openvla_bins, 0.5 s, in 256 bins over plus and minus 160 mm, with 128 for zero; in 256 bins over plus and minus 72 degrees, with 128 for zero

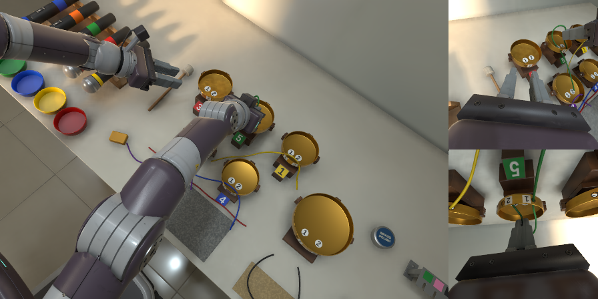R 79 -103 745, 41 -19 89, -80 -55 25, 3. L -132 -191 748, 74 7 67, 24 90 -37, 30. Camera 749, 10 -40 -91

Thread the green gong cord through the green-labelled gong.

129 124 126 128 128 128 0 128 128 128 128 128 128 81
